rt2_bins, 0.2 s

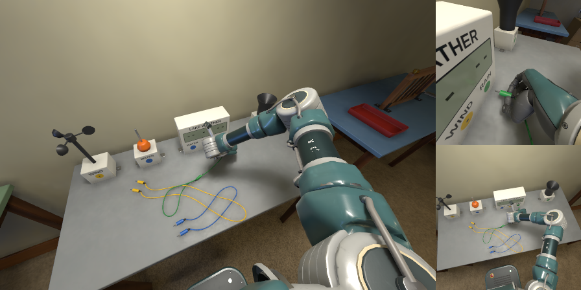R 604 -284 27, 49 0 -87, -2 -100 -1, 1, tips 18 35 106, 18 57 107, 7 45 63, -10 42 56, -22 42 51. Base. Head -24 48. Camera 126 -36 648, 61 -27 -74, -41 -91 0

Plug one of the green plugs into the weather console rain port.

0 131 128 128 128 128 128 255 128 128 128 128 128 128 128 128 128 128 128 128 128 128 128 128 128 128 128 128
